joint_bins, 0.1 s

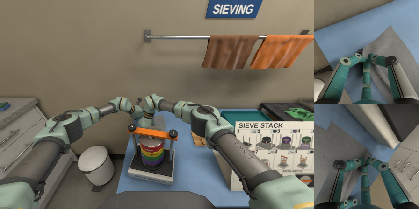R joints 82 -3 -99 47 -97 89 108, 547 89 822, -22 26 -94, -1 96 27, 3, tips 0 -13 143, 6 0 148, -8 -1 147. L joints 77 21 -93 54 -95 48 -73, 726 91 824, 41 -44 -80, -7 -89 46, 0, tips 0 11 145, 5 -3 144, -6 -4 144. Torso joints 335. Base. Head 0 36. Camera 115 1 1386, 81 0 -59, 0 -100 0

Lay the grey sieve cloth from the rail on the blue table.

128 128 128 128 128 128 128 18 128 128 128 128 128 128 128 128 128 128 128 128 128 128 128 126 0 128 128 128 128 128 128 128 128 128 128 128 128 128 128 128
